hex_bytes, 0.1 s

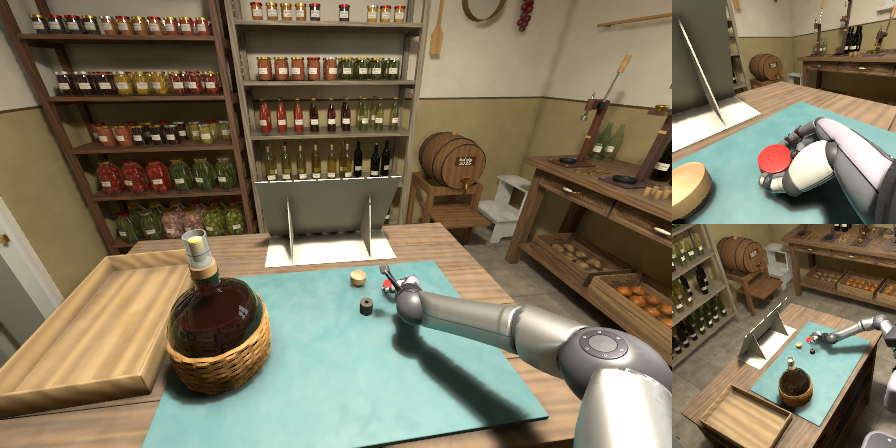R 154 513 591, -45 61 66, 83 0 56, 26, tips 12 12 105, 13 65 105, 5 36 62, -8 34 55. Base. Camera 536, 0 48 88, 100 0 0

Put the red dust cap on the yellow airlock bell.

800800800800800800DEA8088307FB8067D07FB800800800800800800800800800
